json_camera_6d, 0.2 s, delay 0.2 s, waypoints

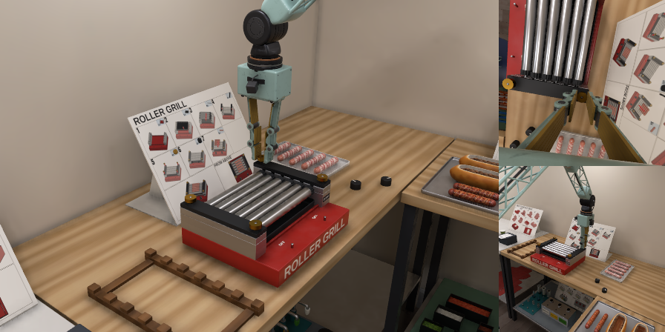R 36 -38 1373, -1 91 42, -83 -25 50, 26. Base. Camera 688, 1 -91 -42
{"arm": {"position": [0.036, -0.038, 1.373], "rotation": [-0.561, 0.344, -0.753, -0.828, -0.246, 0.504], "gripper": 0.026}, "base": [0.000, 0.000, 0.000]}

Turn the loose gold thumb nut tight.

{"arm": {"position": [0.036, -0.039, 1.373], "rotation": [-0.957, 0.112, -0.267, -0.289, -0.407, 0.867], "gripper": 0.000}, "base": [0.000, 0.000, 0.000]}
